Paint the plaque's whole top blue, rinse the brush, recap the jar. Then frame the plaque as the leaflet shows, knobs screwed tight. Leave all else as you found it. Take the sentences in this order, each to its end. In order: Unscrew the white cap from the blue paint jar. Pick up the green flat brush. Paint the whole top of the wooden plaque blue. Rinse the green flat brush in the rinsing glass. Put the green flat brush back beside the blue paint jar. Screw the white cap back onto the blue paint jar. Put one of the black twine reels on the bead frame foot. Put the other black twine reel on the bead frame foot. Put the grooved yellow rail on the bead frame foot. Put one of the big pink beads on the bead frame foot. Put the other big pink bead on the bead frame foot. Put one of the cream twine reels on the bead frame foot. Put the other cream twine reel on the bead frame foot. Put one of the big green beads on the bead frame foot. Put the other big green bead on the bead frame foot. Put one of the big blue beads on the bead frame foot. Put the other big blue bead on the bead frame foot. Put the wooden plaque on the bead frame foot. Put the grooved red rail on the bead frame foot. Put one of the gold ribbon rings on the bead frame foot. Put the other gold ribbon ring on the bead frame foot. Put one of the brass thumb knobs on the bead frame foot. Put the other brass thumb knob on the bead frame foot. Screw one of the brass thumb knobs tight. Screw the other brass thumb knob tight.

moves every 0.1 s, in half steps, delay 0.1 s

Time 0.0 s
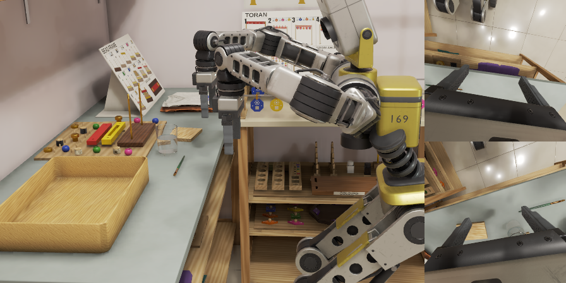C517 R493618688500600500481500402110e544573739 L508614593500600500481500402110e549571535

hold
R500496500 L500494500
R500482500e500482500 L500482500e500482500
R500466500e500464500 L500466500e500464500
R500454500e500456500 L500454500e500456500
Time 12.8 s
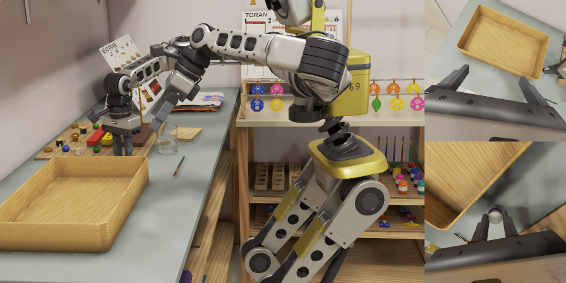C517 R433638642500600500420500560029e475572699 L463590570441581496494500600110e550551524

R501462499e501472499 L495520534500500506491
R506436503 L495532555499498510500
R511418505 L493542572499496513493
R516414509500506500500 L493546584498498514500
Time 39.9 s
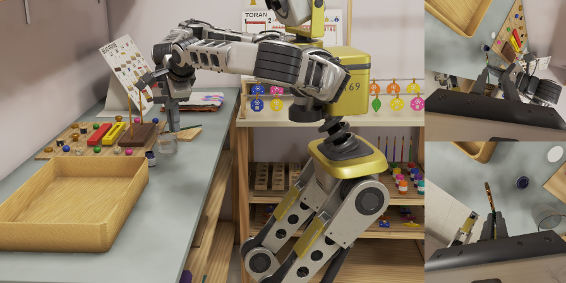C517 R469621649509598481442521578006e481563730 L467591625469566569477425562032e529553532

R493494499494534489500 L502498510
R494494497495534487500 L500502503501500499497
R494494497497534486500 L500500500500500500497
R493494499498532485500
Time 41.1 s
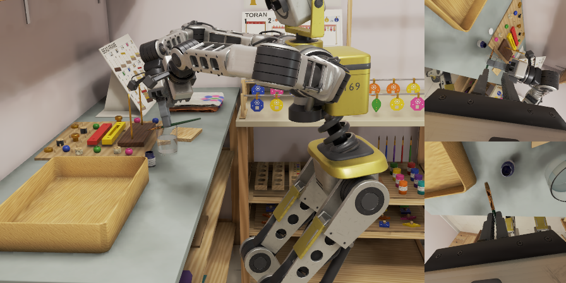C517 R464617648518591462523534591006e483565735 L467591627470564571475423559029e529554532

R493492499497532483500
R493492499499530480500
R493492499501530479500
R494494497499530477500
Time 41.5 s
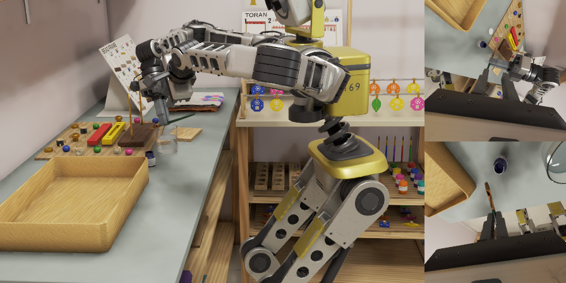C517 R463615648521587456549530582006e484565736 L467591627470564571475423559029e529554532

R493494499498530479500
R493494499499530480500
R493494499501530479500
R493492499499528477500
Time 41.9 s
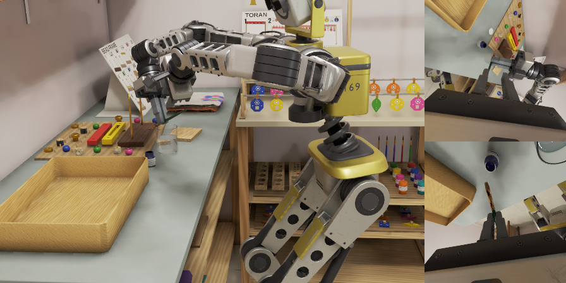C517 R461613647524583450571520567006e484566737 L467591627470564571475423559029e529554532

R493492499498528479500
R493494499499530480500
R493494499501530479500
R493494499499526480500
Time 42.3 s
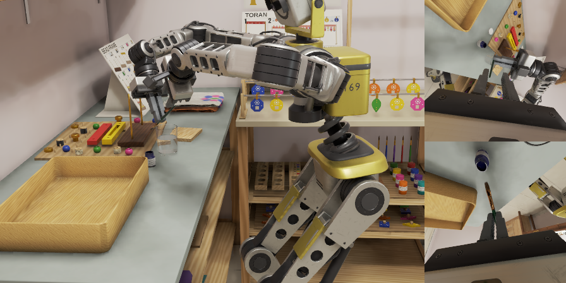C517 R459612647525579444587507549006e485566739 L467591627470564571475423559029e529554532

R493494499500520486500
R496496499500514489500
R499498499500508494500
hold
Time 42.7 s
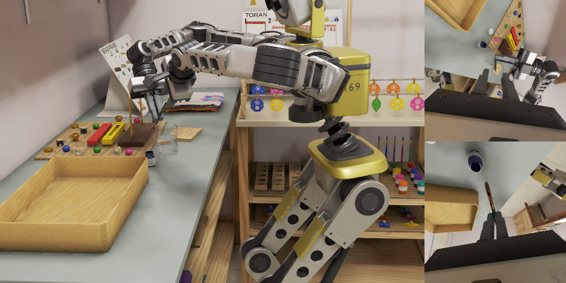C517 R458611647525576441592500539006e485566739 L467591627470564571475423559029e529554532

hold
L496510510
L491520522
L485530530
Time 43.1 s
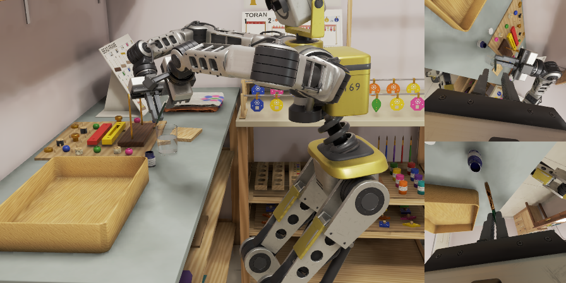C517 R458611647525577441592500539006e485566739 L466593629470564571475423559029e527554533

L484534537
L483536539
L483534539
L486530533
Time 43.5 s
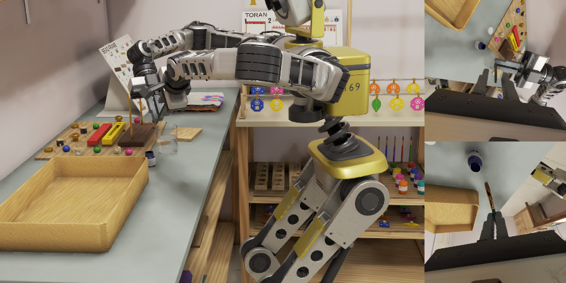C517 R458611647525577441592500539006e485566739 L462601638470564571475423559029e518554539

L489524523
L493512513
Le496492507
hold
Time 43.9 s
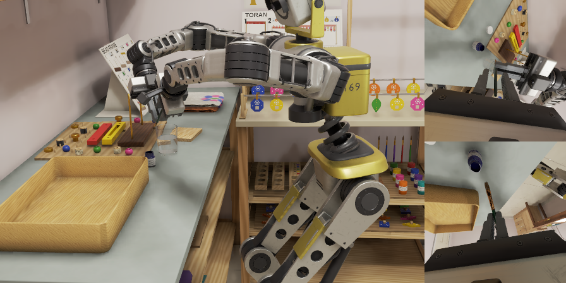C517 R458611647525577441592500539006e485566739 L461604641470564571475423559029e515553543

hold
hold
L500500500500500500471
hold
hold
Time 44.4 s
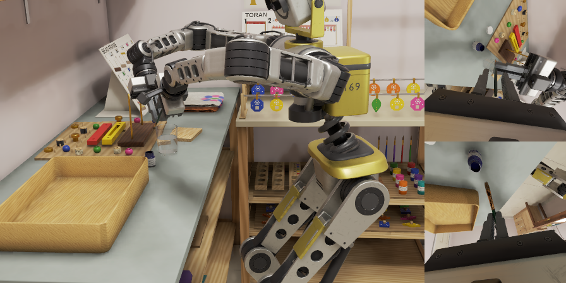C517 R458611647525577441592500539006e485566739 L461604641470564571475423559006e515553543

L501500499
hold
hold
R499500501500500500524 L500500500
hold
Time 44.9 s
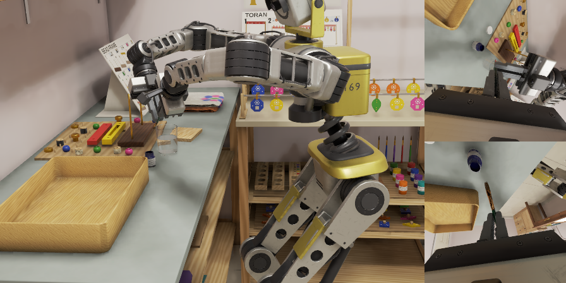C517 R458611647525576440592500539006e485566739 L461604641470564571475423559005e515553542

hold
hold
R500498500
R497488509
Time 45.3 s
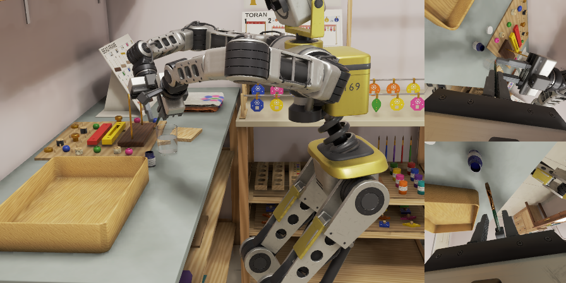C517 R458611647525576440592500539030e485566739 L461604641470564571475423559005e515553543

R493478516
R492474520
R491476519
R495486511
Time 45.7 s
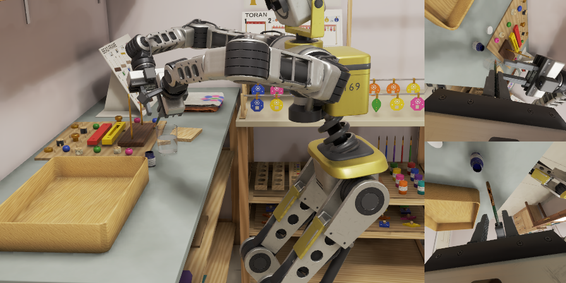C517 R456605651525576440592500539030e486565741 L461604641470564571475423559005e515553543

hold
hold
R502500507499496504503
R503500517498490511508
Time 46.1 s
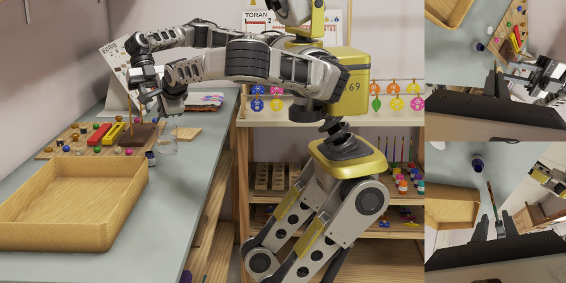C517 R457605652525576440592501540033e487565742 L461604641470564571475423559005e515553543

R507500528495484517500
R508500538492480523507
R509502544492478526500
R510502545492478526506
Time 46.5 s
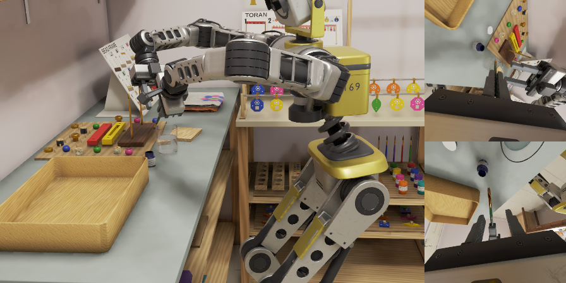C517 R458605660520577440583518552045e492566749 L461604641470564571475423559005e515553543

R509500544492476526500
R509500544491476527507
R509500544491476527500
R510500545492478526506
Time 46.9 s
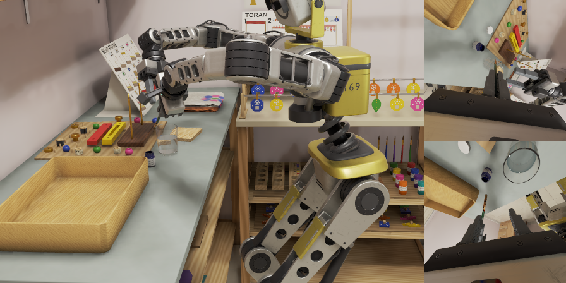C517 R460605670515577438567538564058e499569758 L461604641470564571475423559005e515553543

R510500545492478526500
R509500544491476527507
R507504542494476527500
R508508541494476527506
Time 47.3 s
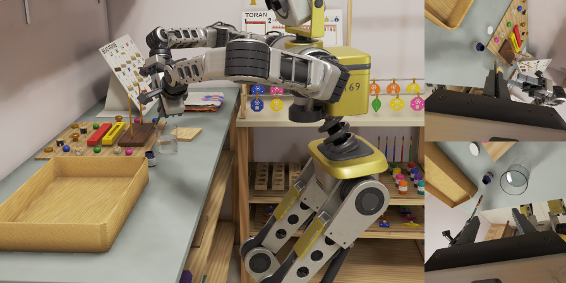C517 R462606679511576436545554571071e508572765 L461604641470564571475423559005e515553543

R508514541495476528500
R508520541497478527506
R507520539498478528500
R507520539497476530507
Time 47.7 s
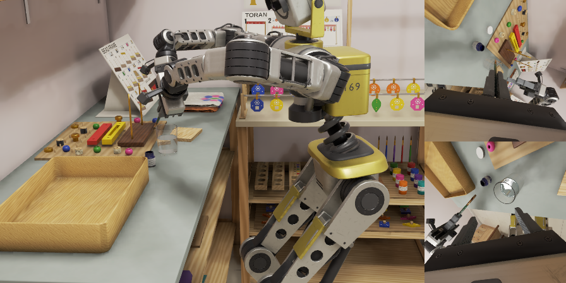C517 R464609688505576435519563575083e517574770 L461604641470564571475423559005e515553543

R507522539498476528500
R508522538498478528506
R508522538498478528500
R507522539497478527507
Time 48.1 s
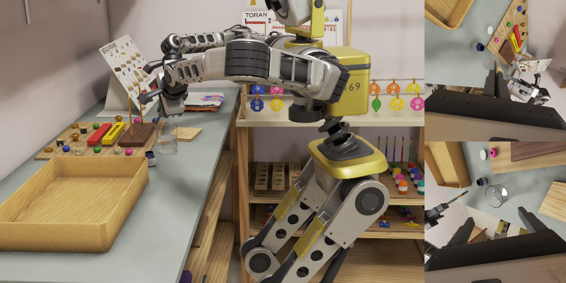C517 R466614697500575434491565575096e526575774 L461604641470564571475423559005e515553543

R507522539497476527500
R508522538497476530504
R508520538497478530500
R508522538500478530500
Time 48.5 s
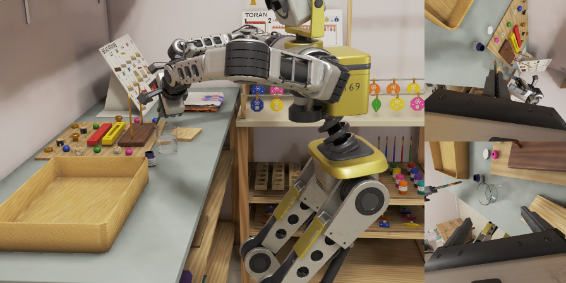C517 R468619706495573432464562569107e535576776 L461604641470564571475423559005e515553543

R507522539501478528500
R508522541501478528500
R507522539502478530500
R507522539504478531500e533504503
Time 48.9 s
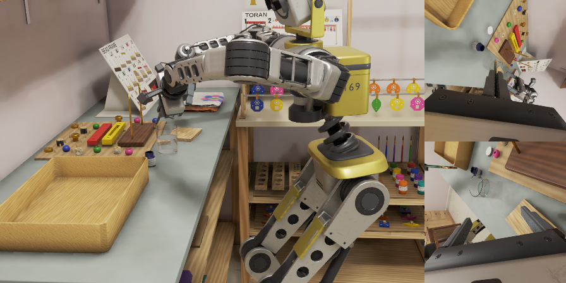C517 R470624716490572431437548560107e542575777 L461604641470564571475423559005e515553543

R508522538504480531500e533506503 Le500506497
R508520538502480530500
R507520539502478530500
R508524541504478528503
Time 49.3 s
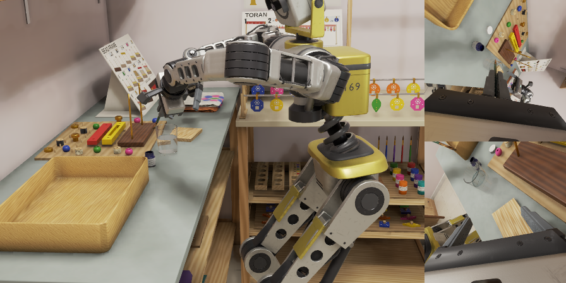C517 R472629725484571431418530549107e549576778 L461604641470564571475423559005e515554542

R507520539504478531500
R508520538504480531500
R508520538504480528500
R507518534502480527500
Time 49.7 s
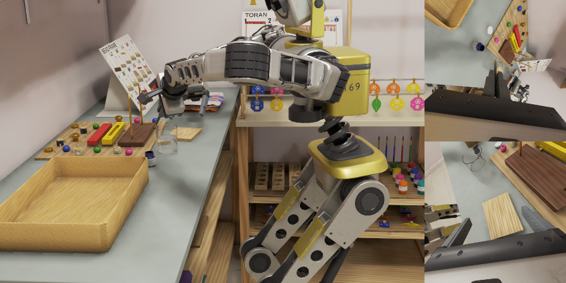C517 R473633732480569430408511538110e554576777 L461604641470564571475423559005e515554542

R505516527502484521500
R503510520503490514500
R502504510502496507500
hold
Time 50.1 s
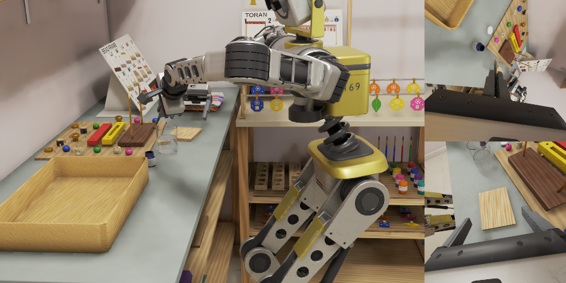C517 R474635736478567429405500530110e555576777 L461604641470564571475423559005e515554542

hold
R500512497
R500524497
R500532500
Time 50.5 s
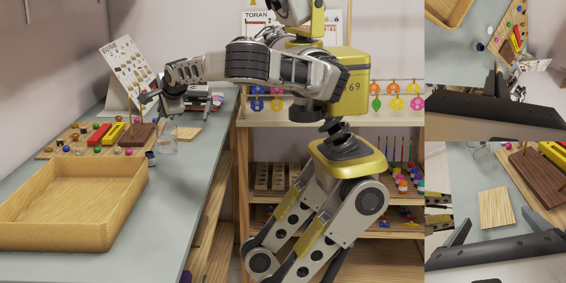C517 R474638736478567429405500530110e554576777 L461604641470564571475423559005e515554542

R500536500
R499532499
R499526499
R500514500
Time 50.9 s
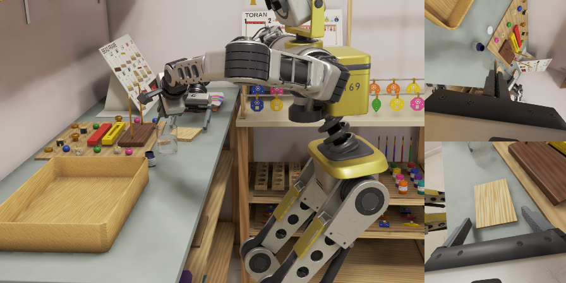C517 R474645736478567429405500530110e551577778 L461604641470564571475423559005e515554542

hold
hold
R500500500500500500460
R500500500500500500460
R500500500500500500460
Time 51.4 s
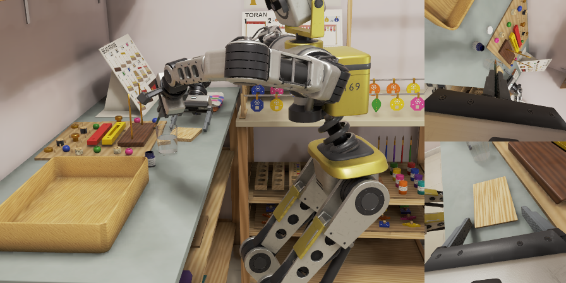C517 R474646736478567429405500530090e551577778 L461604641470564571475423559005e515554542

R500500500500500500490
R500500500500500500490
R500500500500500500490
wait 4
R500480500 L496502502493504499500
R503462494500498500500e521504498 L492502506487508499500
R514464467500490500500 L488504510481512496500
